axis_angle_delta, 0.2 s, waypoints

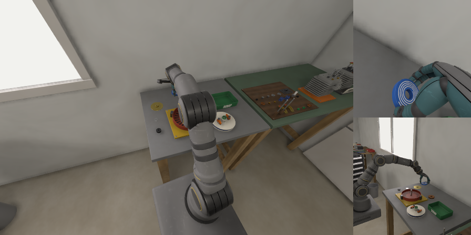R 621 -86 107, 1 0 -100, 85 -53 1, 51, tips 13 7 105, 18 71 105, 3 72 105. Base. Camera 14 132 593, 62 -23 -75, -34 -94 0

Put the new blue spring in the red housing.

position: -7.0 -0.7 2.0; rotation: 0.04 1.00 0.03 0.4; gripper: 3.7; thumb: 0.1 1.8 -0.2; index: -0.1 -1.3 -0.1; middle: 0.0 -0.7 -0.1
base: 0.0 0.0 0.0
